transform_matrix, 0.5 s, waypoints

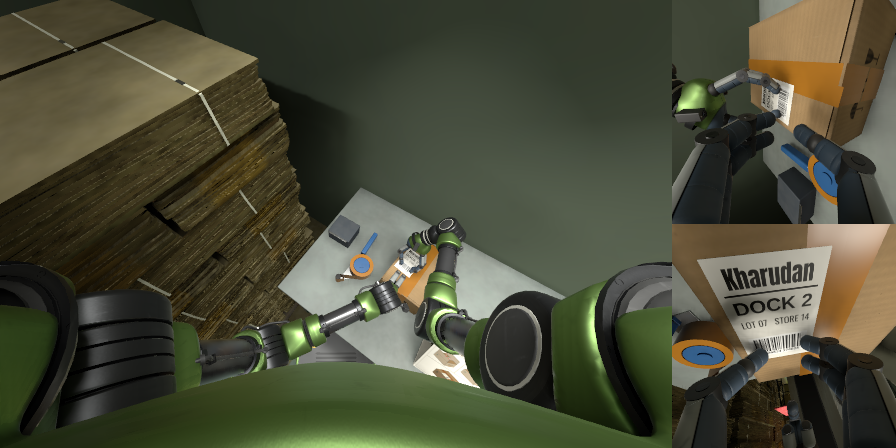R 417 -297 146, -44 23 -87, -65 -75 13, 33, tips 0 -25 146, 12 25 147, -12 25 147. L 342 -232 191, 61 -53 -59, -44 39 -81, 19, tips 0 19 145, 12 -17 146, -12 -17 147. Base. Head 0 60. Camera 99 -1 1038, 50 0 -87, 0 -100 0
right matrix: 0.617 -0.654 -0.437 0.417 -0.624 -0.745 0.234 -0.297 -0.479 0.128 -0.868 0.146; gripper: 0.033; thumb: 0.000 -0.025 0.146; index: 0.012 0.025 0.147; middle: -0.012 0.025 0.147
left matrix: -0.659 -0.440 0.609 0.342 -0.752 0.389 -0.532 -0.232 -0.003 -0.809 -0.588 0.191; gripper: 0.019; thumb: 0.000 0.019 0.145; index: 0.012 -0.017 0.146; middle: -0.012 -0.017 0.147
base: 0.000 0.000 0.000
head: 0.002 1.046

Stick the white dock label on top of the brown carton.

right matrix: 0.620 -0.655 -0.433 0.415 -0.623 -0.745 0.236 -0.295 -0.477 0.123 -0.870 0.140; gripper: 0.039; thumb: 0.000 -0.030 0.146; index: 0.012 0.026 0.147; middle: -0.012 0.026 0.147
left matrix: -0.659 -0.441 0.609 0.343 -0.752 0.390 -0.532 -0.230 -0.003 -0.809 -0.588 0.190; gripper: 0.021; thumb: 0.000 0.021 0.145; index: 0.012 -0.020 0.146; middle: -0.012 -0.020 0.147
